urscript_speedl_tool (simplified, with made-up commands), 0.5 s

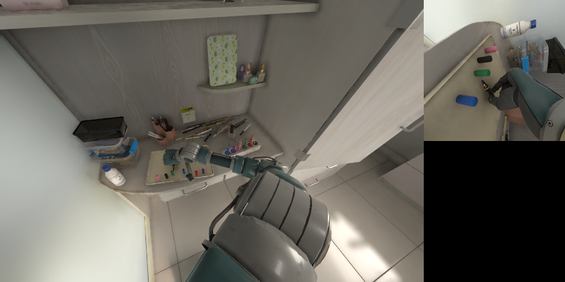R -205 638 437, -9 84 53, -99 0 -16, 0, tips 15 37 125, 15 60 126, 6 43 73, -10 40 65, -21 39 59. Base. Head -53 47. Camera 657, 0 74 68, 100 0 0

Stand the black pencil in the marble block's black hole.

speedl(in_tool([-0.070, -0.001, -0.111, 0.00, 0.00, 0.00]), a=5)
rq_move(254)
set_thumb([-0.001, -0.010, 0.004])
set_index([-0.001, 0.009, 0.004])
set_middle([0.000, 0.001, -0.007])
set_ring([0.000, 0.000, -0.008])
set_little([0.001, 0.000, -0.005])
set_base([0.000, 0.000, 0.000])
set_head([0.00, 0.00])
